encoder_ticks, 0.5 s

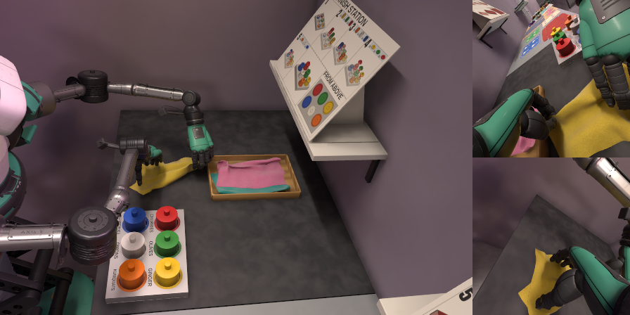R joints 97 1 -93 87 -104 50 -168, 429 235 818, 0 1 -100, 23 97 1, 82, tips 15 2 126, 21 96 127, 4 102 125, -13 98 122, -28 99 105. L joints 84 55 -68 74 111 -73 -63, 596 270 822, 1 -1 -100, -25 97 -1, 0, tips 14 -45 122, 21 -56 126, 4 -56 124, -13 -52 122, -27 -54 109. Torso joints 159. Base. Camera 545 -733 1694, 14 76 -64, 99 -11 10
3155,2060,995,3038,869,2617,142,82,15,2,126,21,96,127,4,102,125,-13,98,122,-28,99,105,3000,2674,1272,2893,3306,1223,1329,0,14,-45,122,21,-56,126,4,-56,124,-13,-52,122,-27,-54,109,159,0,0,2048

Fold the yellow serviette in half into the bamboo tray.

3162,2094,1002,3068,879,2625,135,77,15,1,125,21,92,126,4,94,125,-13,92,122,-28,94,108,3000,2674,1272,2892,3306,1223,1329,0,17,-59,116,21,-43,121,5,-53,122,-13,-52,122,-27,-54,109,159,0,0,2048
